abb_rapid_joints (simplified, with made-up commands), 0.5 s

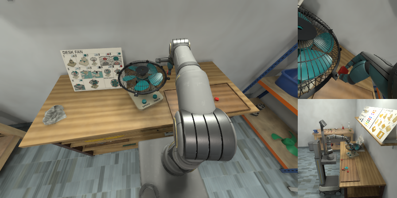R joints 59 -13 47 105 5 47 8, 472 -44 241, 1 -1 -100, 95 -32 1, 9, tips 14 24 104, 13 54 105, 5 38 53. Torso joints 492. Base. Head -9 53. Camera 13 148 607, 60 -9 -79, -15 -99 0
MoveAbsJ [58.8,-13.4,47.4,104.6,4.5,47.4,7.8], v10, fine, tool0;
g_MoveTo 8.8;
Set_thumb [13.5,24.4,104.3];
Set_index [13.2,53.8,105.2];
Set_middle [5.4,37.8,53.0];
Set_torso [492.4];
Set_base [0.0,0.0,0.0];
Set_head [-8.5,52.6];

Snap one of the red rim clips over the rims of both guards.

MoveAbsJ [57.4,-12.6,46.0,108.5,6.4,43.1,5.1], v50, fine, tool0;
g_MoveTo 0.0;
Set_thumb [14.7,36.5,100.6];
Set_index [14.7,41.9,102.1];
Set_middle [5.4,37.8,52.9];
